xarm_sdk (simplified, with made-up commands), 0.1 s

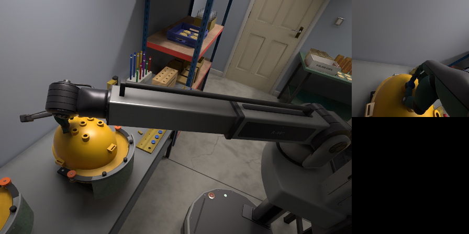R 836 343 272, 4 -3 -100, 78 -63 5, 1, tips 18 32 103, 18 63 106, 7 33 70, -8 29 64, -17 31 57. Base. Camera 395 671 782, 18 -74 -65, -91 -38 18
arm.set_servo_cartesian([835.5, 343.3, 272.3, 177.3, 0.0, 51.2])
arm.set_gripper_position(8)
arm.move_thumb(18.1, 32.1, 103.4)
arm.move_index(18.2, 63.3, 105.7)
arm.move_middle(7.0, 32.6, 69.7)
arm.move_ring(-7.9, 28.8, 64.2)
arm.move_little(-17.2, 31.2, 56.6)
base.move(0.0, 0.0, 0.0)

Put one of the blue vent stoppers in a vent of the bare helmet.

arm.set_servo_cartesian([835.4, 343.4, 269.0, 177.3, 0.0, 51.1])
arm.set_gripper_position(0)
arm.move_thumb(17.9, 35.3, 101.3)
arm.move_index(19.3, 57.0, 102.1)
arm.move_middle(6.9, 32.2, 70.3)
arm.move_ring(-8.1, 29.0, 62.8)
arm.move_little(-16.7, 31.2, 57.4)
base.move(-0.1, -0.2, 0.0)
